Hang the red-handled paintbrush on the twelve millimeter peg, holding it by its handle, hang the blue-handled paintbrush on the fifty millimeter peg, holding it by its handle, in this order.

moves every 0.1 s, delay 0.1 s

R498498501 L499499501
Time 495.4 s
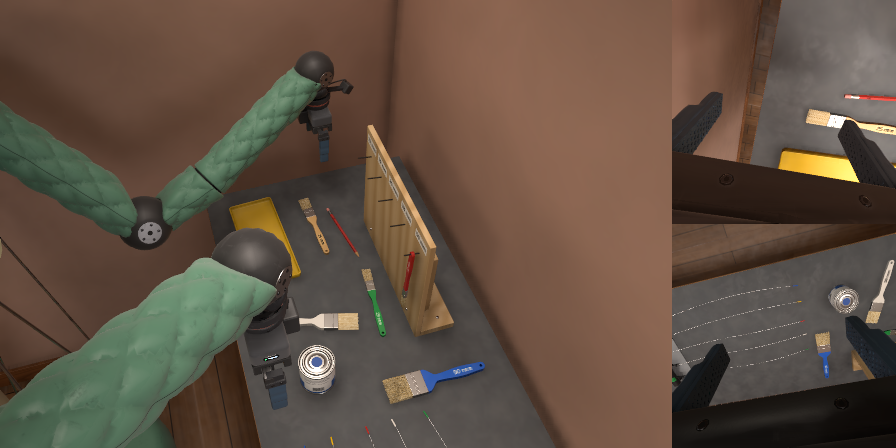C549 R477690351500600500470500595110e413591251 L487762540500600500530500405110e393753469

hold
R499499500
R499499500501501500500 L498498500
R499500500503503500500e503502501
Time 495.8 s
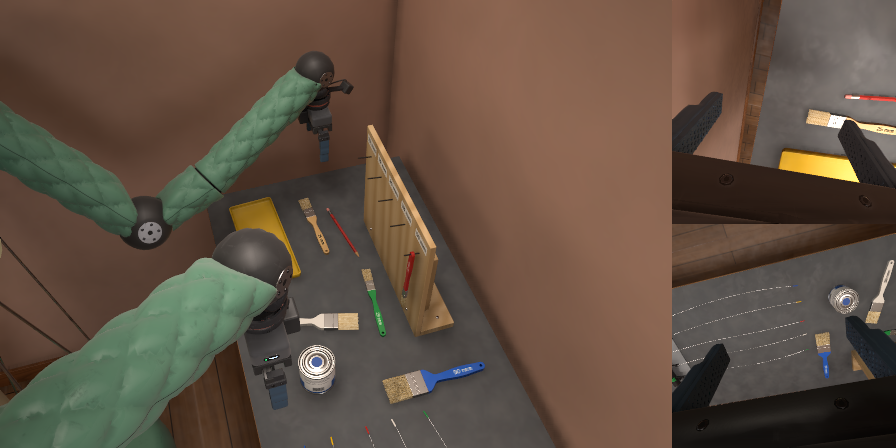C549 R477691351500600501471499596110e412591250 L487762540500600500530500405110e393753469

R499500499503504499500
R499500499504504499500e500503499
R500500499505505500500
R501501499506506500500e499505497 L499499501
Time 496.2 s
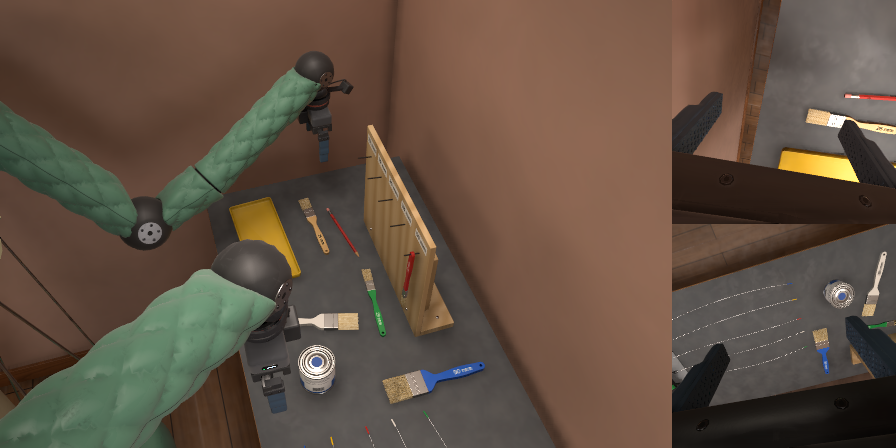C549 R477691350500600507477493597110e410594248 L486762540500600500530500405110e393753469

R501502499507506499500e498505496
R502502499508507499500e497508494
R502503499509508500500e497510494
R502503499509509500500e495511492
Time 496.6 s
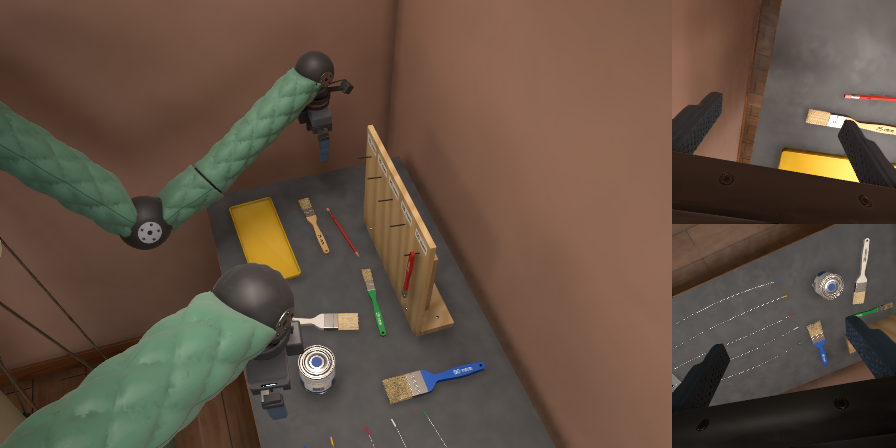C549 R479693350502598519488481597110e406597243 L487762540500600500530500405110e393753469

R503503500510510499500e495513492
R504503500511511499500e494514491
R505503500512512500500e494516491
R506503501513512500500e495518491
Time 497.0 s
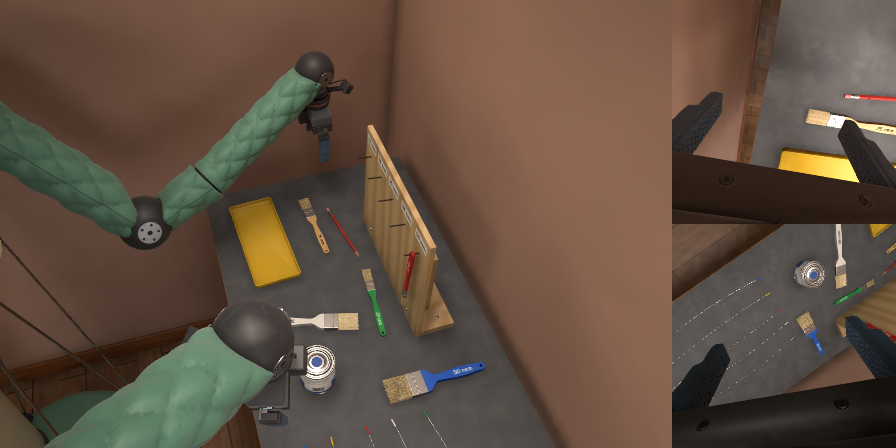C549 R482696350507594535504465594110e400604238 L487762540500600500530500405110e393753469

R506503502514512500500e495520491
R507503502514512500500e495522491
R508504503515513501500e495526490
R509504504516514501500e495528490
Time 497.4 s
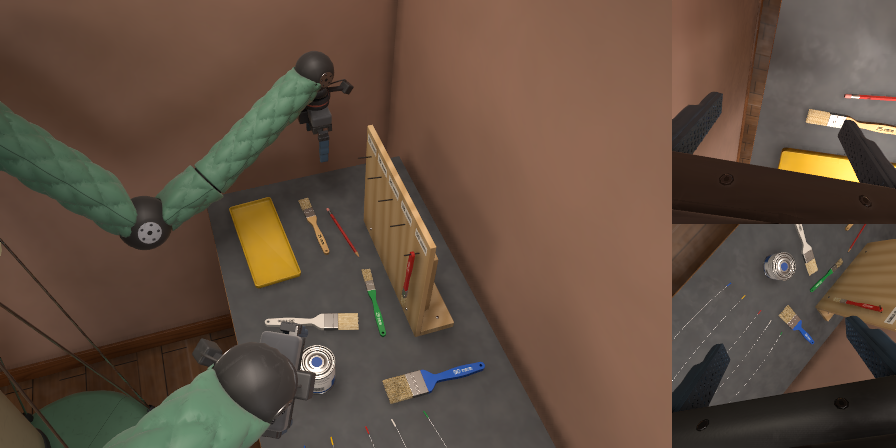C549 R486698351514584553521445581110e396613233 L487762540500600500530500405110e393753469

R509503504516514501500e495530490
R510503505517514501500e496536490
R511504507518514502500e498540491
R512505508518515502500e498545491
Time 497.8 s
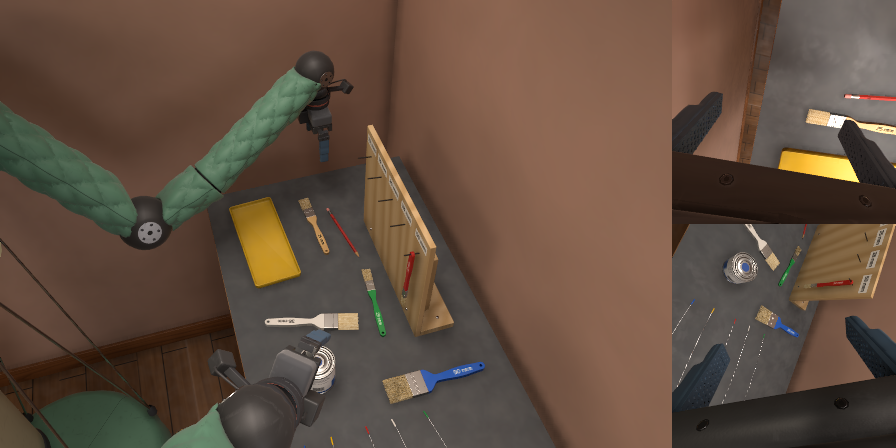C549 R491700353525568569539428558110e393623229 L487762540500600500530500405110e393753469

R513504508518515502500e501548494
R514503509519514503500e502549495
R514505510519514504500e505550498
R514506512519514504500e506550499
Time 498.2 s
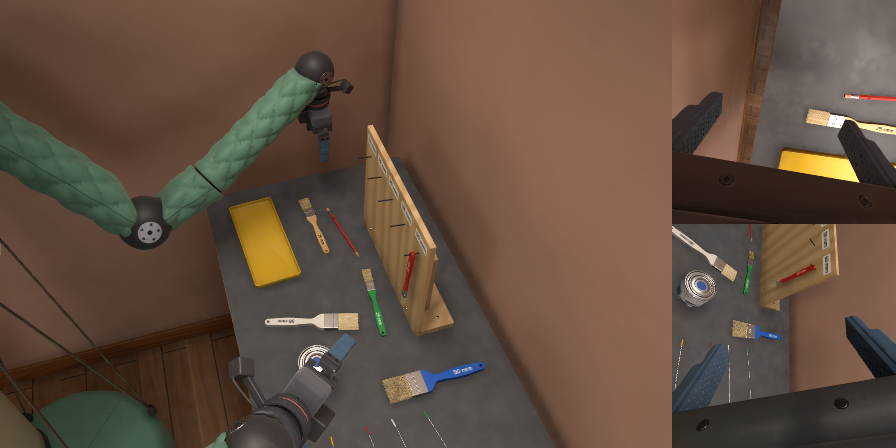C549 R498703357538549578553419525110e392638227 L487762540500600500530500405110e393753469

R515505514519514504500
R515506514518514505500e509548503
R515506515519514505500e512546507
R516506519520514505500
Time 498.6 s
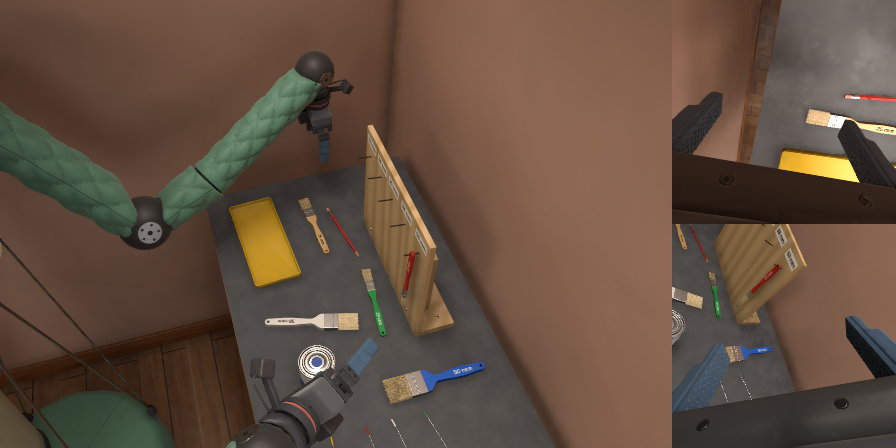C549 R506706363552530580561421490110e395655228 L487762540500600500530500405110e393753469

R514509519518513506500
R514509520517512507500
R513508522517511506500e522536516
R512509523516511506500
